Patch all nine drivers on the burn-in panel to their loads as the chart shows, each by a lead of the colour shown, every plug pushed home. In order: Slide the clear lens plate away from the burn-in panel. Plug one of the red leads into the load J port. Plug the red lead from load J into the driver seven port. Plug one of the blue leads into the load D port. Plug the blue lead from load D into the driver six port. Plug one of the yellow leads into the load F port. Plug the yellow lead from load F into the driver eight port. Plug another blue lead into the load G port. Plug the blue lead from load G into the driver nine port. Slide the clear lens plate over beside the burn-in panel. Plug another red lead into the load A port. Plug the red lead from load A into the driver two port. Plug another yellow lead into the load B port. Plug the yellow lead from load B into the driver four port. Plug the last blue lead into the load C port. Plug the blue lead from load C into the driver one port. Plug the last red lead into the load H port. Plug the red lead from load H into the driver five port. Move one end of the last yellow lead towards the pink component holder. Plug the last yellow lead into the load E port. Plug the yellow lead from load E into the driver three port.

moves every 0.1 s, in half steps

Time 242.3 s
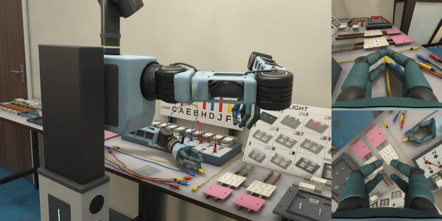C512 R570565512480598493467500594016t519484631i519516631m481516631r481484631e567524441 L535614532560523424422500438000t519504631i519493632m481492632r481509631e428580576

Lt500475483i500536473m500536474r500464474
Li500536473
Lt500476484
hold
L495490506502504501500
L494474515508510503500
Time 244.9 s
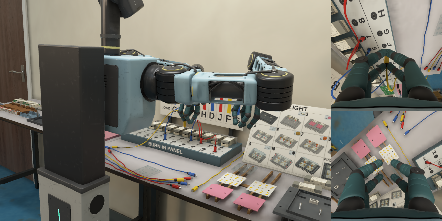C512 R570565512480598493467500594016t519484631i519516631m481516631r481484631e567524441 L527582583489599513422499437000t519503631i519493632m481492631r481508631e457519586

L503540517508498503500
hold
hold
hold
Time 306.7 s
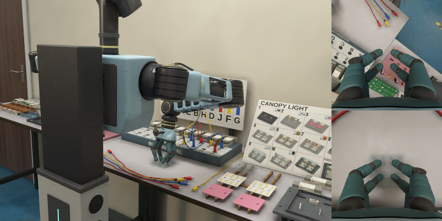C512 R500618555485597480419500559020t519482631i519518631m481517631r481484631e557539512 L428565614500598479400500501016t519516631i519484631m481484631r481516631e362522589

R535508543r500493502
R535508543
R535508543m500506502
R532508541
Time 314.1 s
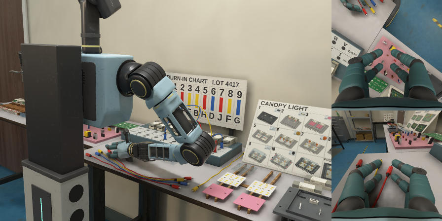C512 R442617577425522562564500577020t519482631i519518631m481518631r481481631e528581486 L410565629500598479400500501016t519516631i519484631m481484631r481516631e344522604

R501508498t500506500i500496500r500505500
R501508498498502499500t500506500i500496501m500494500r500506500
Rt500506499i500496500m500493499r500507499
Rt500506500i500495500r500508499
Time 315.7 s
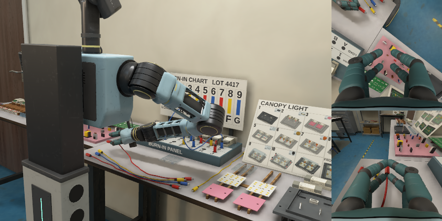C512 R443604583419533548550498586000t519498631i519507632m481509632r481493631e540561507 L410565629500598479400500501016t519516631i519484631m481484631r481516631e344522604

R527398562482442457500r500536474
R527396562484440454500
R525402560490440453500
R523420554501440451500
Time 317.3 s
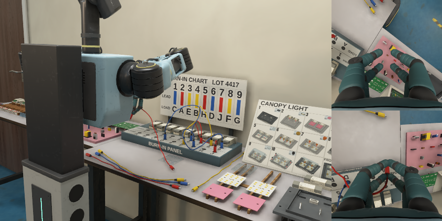C512 R460580612477597502423481561000t519498631i519507632m481509632r481493631e513514546 L410565629500598479400500501016t519516631i519484631m481484631r481516631e344522604

R529488538531444454500e456472510
R532492538530446455500e463476507
R530500537528448458500e469482505
R529518536524458468500
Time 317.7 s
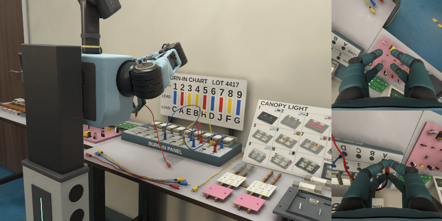C512 R465579619499599514406494534000t519498631i519507632m481509632r481493631e507510547 L410565629500598479400500501016t519516631i519484631m481484631r481516631e344522604

R525538530516470477500
R521546522511484485500
R512546514
R506530505
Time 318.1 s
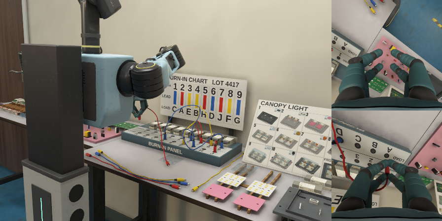C512 R468586624505598520403500524000t519498631i519507632m481509632r481493631e505512549 L410565629500598479400500501016t519516631i519484631m481484631r481516631e344522604

R503516500
hold
hold
hold
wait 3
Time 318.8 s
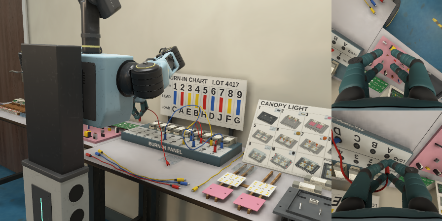C512 R468587624505598520403500524000t519498631i519507632m481509632r481493631e504514549 L410565629500598479400500501016t519516631i519484631m481484631r481516631e344522604

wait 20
R500498490
R497500480502500501500
R494500464
R491504454
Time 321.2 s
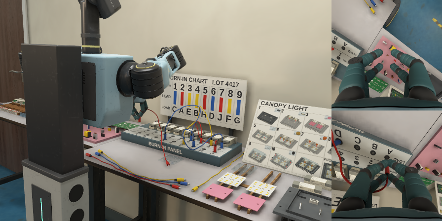C512 R468588622505598521403500524000t519498631i519507632m481509632r481493631e506512548 L410565629500598479400500501016t519516631i519484631m481484631r481516631e344522604

R492514457502500501500
R494526474e507500497
R501542498e493520507
R505552516e479534515
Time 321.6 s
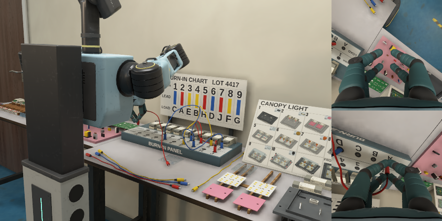C512 R467591617505598522403499524000t519498631i519507632m481509632r481493631e508512547 L410565629500598479400500501016t519516631i519484631m481484631r481516631e344522604

R507548527
R507540527
R508528523
R506520519
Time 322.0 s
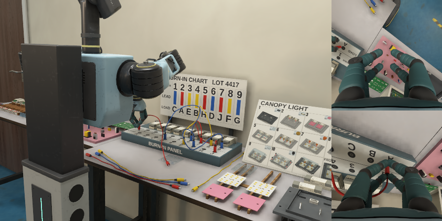C512 R468598622504598521403499524000t519498631i519507632m481509632r481493631e505518550 L410565629500598479400500501016t519516631i519484631m481484631r481516631e344522604

R505514514
R503510507e495522504
R502508501e500524503
R503506500e504524501
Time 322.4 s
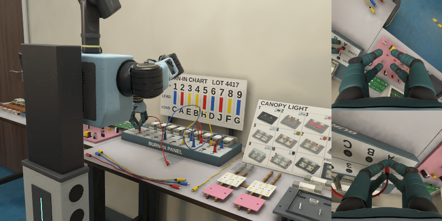C512 R468600624504598521403499524000t519498631i519507632m481509632r481493631e504521550 L410565629500598479400500501016t519516631i519484631m481484631r481516631e344522604

R501508498e503520500
R501510498e497512500
R500512497
R500512497
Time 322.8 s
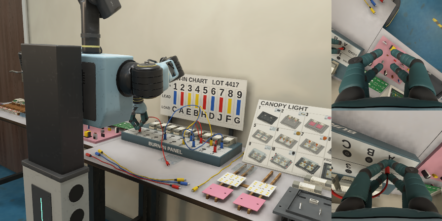C512 R469602624505598522403499524000t519498631i519507632m481509632r481493631e504523550 L410565629500598479400500501016t519516631i519484631m481484631r481516631e344522604

hold
hold
hold
hold
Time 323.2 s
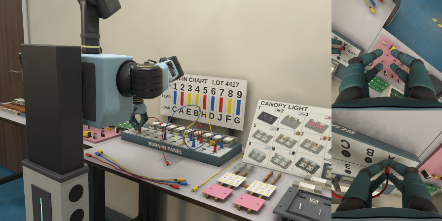C512 R469602624505597522403499524000t519498631i519507632m481509632r481493631e504523550 L410565629500598479400500501016t519516631i519484631m481484631r481516631e344522604

hold
R501506496
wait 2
R501510496
R501512496
R501516496
R501520496
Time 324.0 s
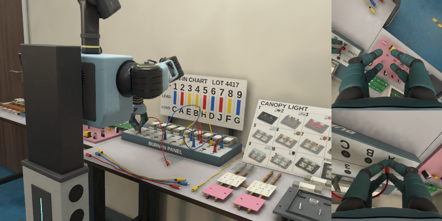C512 R469603624505597523403499524000t519498631i519507632m481509632r481493631e504523550 L410565629500598479400500501016t519516631i519484631m481484631r481516631e344522604

R501522496
R501522496
hold
hold
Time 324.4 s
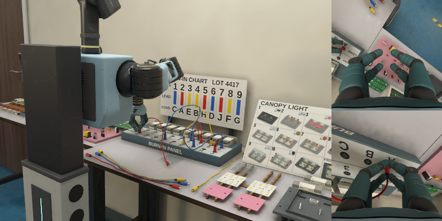C512 R469604624505597523403499524000t519498631i519507632m481509632r481493631e504524550 L410565628500598479400500501016t519516631i519484631m481484631r481516631e344522604

R501510498
R501506498
R501502498
R501500498
hold
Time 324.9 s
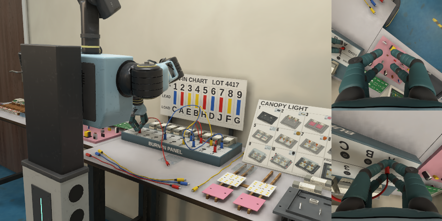C512 R469603624505597522403499524000t519498631i519507632m481509632r481493631e504524550 L410565629500598479400500501016t519516631i519484631m481484631r481516631e344522604

hold
hold
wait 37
Rt500523485i500465474m500465476r500533477
Rt500510492i500479486m500479487r500520488
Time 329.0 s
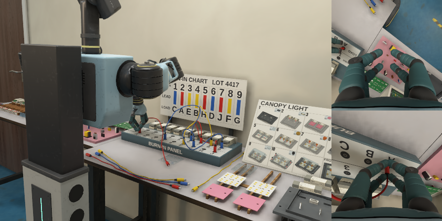C512 R469603624504598522403499524000t519498631i519507632m481509632r481493631e504524550 L410565629500598479400500501016t519516631i519484631m481484631r481516631e344522604

Rt500493498i500499496m500498497r500500498
Rt500486500i500509499m500507499r500491500
R501500496m500507500r500490500
Rm500507501r500491501
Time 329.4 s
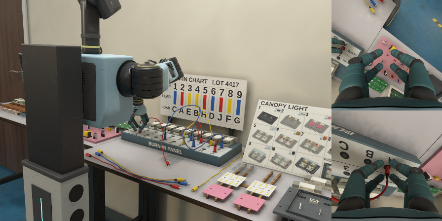C512 R469604624504598521403499524013t519485631i519514631m481515631r481485631e504524550 L410565629500598479400500501016t519516631i519484631m481484631r481516631e344522604

Rm500503500r500496500
Rr500500501
R500490497m500499500r500501500
R500472497
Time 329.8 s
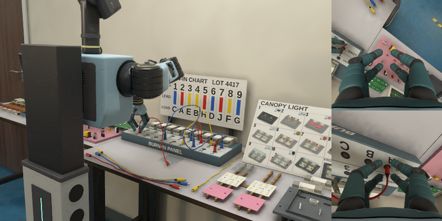C512 R469603624505598521403499524016t519484631i519516631m481516631r481483631e504524550 L410565629500598479400500501016t519516631i519484631m481484631r481516631e344522604

R501442498
R500406497
R503382492499502502500e513440489
R507378483498506503500e519436484
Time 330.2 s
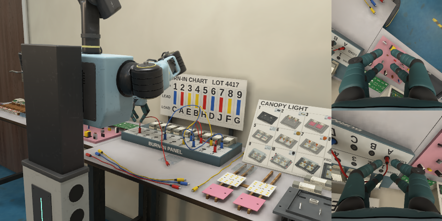C512 R469592624504598521403499524016t519484631i519516631m481516631r481484631e506518549 L410565629500598479400500501016t519516631i519484631m481484631r481516631e344522604

R518398461493514507500e534442477
R535436429486528512500e560454465
R551472399481544519500e584466452
R564502374476554522500e602478438
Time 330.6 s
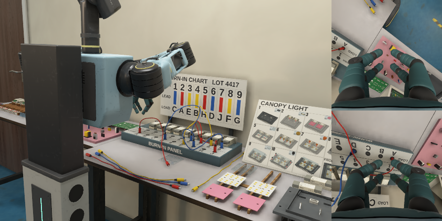C512 R474579613500599515408494540016t519484631i519516631m481516631r481484631e515509544 L410565629500598479400500501016t519516631i519484631m481484631r481516631e344522604

R571518361474560526500e610490427
R576526355471562526500e610500417
R576528355470564528500e605506406
R577530353470564528500e601514395
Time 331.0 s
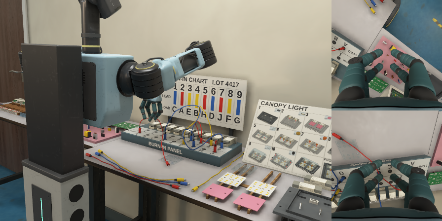C512 R485583591489599503428490569016t519484631i519516631m481516631r481484631e532507531 L410565629500598479400500501016t519516631i519484631m481484631r481516631e344522604

R579530354469564529500e595520383
R579532354469564529500e587528373
R579534357470564528500e575534366
R574540364471560526500e562534360
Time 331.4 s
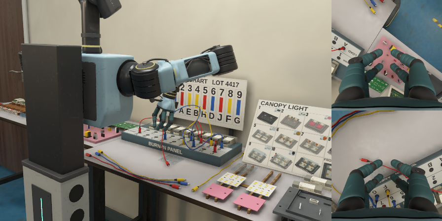C512 R498588569474596495457493590016t519484631i519516631m481516631r481484631e547510511 L410565629500598479400500501016t519516631i519484631m481484631r481516631e344522604

R564552381474552523500
R546576412480538518500
R528598444487524511500
R514614471
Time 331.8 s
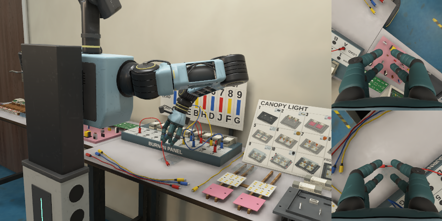C512 R505600555463593492477499597016t519484631i519516631m481516631r481484631e553517495 L410565629500598479400500501016t519516631i519484631m481484631r481516631e344522604

R505612486e500544524
R500596493
R501574496
R501550496
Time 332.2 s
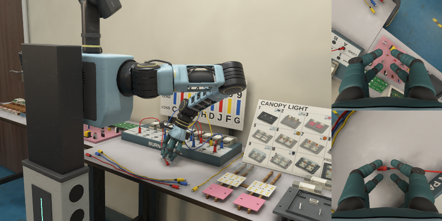C512 R505615555463592492478500598016t519484631i519516631m481516631r481484631e553524499 L410565629500598479400500501016t519516631i519484631m481484631r481516631e344522604

R498530496e501524506
R491514496e498522499
R480506493e501518496
R468506489
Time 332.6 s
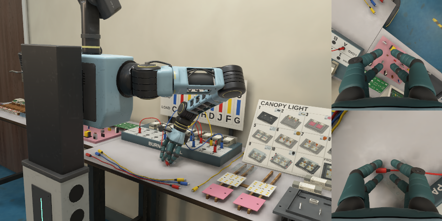C512 R504617554463593493478499598016t519484631i519516631m481514630r481484631e553527499 L410565629500598479400500501016t519516631i519484631m481484631r481516631e344522604

R458506487m500503501
R447506484m500504502
R441506482499498502500
R439504483499496502500
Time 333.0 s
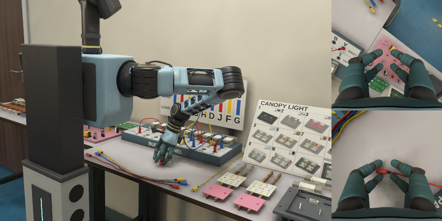C512 R496618552463593492478500598016t519484631i519516631m481516631r481484631e552528501 L410565629500598479400500501016t519516631i519484631m481484631r481516631e344522604

R439502483499492502500m500501500
R439500483499490502500
R445498484500488500500
R455500487500490500500
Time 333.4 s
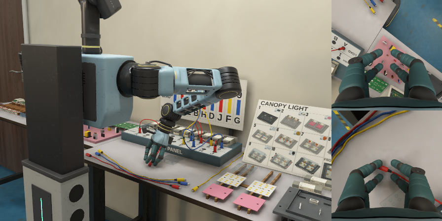C512 R487618550464593490473500596016t519484631i519516631m481516631r481484631e551529506 L410565629500598479400500501016t519516631i519484631m481484631r481516631e344522604

R470494490500492500500
R487482493e497490508
R505460496e505476489
R522434496e512462467 Le503494500
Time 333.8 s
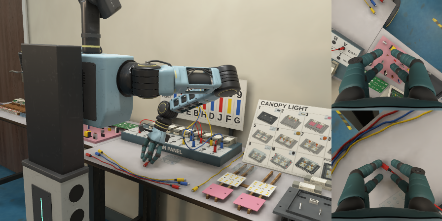C512 R485615549464593489470500595016t519484631i519516631m481517631r481484631e551528507 L410565629500598479400500501016t519516631i519484631m481484631r481516631e344522604

R537408490e514452446
R552390483
R561378477
R566376474
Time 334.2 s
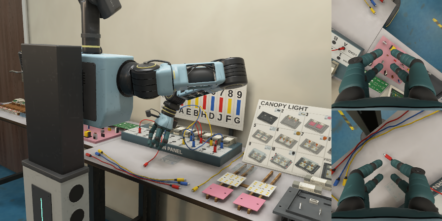C512 R493597547464593489471499596017t519484631i519516631m481517631r481484631e553520496 L410565629500598479400500501016t519516631i519484631m481484631r481516631e344521604

R563386474
R552408479
R536434484
R520462490
